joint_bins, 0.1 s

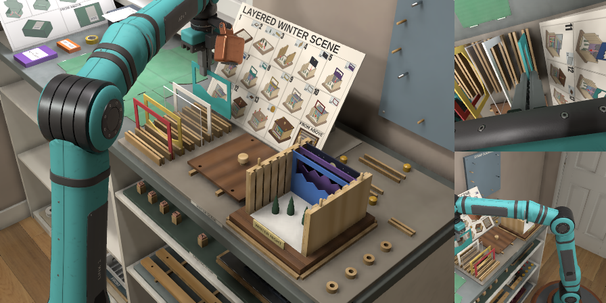R joints -46 11 80 0 89 120, 554 513 161, 0 0 -100, 96 29 0, 2. Base. Camera 61 -754 875, 33 74 -58, 91 -40 -1

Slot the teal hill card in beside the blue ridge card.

133 124 128 128 132 123 0 128 128 128
